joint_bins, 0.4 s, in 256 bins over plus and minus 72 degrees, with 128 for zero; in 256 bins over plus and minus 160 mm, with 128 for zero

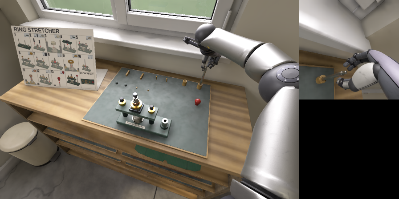R joints 124 41 43 62 86 78 -95, 606 -394 949, 0 0 -100, 35 -94 0, 28, tips 13 19 104, 20 59 105, 5 60 105, -8 34 55. Torso joints 667. Base. Head -12 49. Camera 128 -19 1337, 65 -14 -75, -21 -98 0

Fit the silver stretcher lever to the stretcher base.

127 128 128 129 127 127 130 46 128 132 128 128 122 128 128 124 128 128 128 128 128 128 128 128 128 128
